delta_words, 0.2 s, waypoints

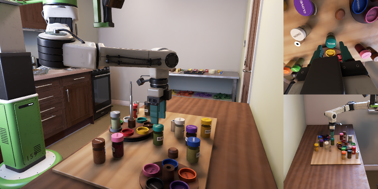R 62 262 685, 0 100 0, -49 0 -87, 56. Base. Camera 386, 0 24 97, 100 1 0

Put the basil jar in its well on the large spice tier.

R down 13 tipaway 0 B500500500
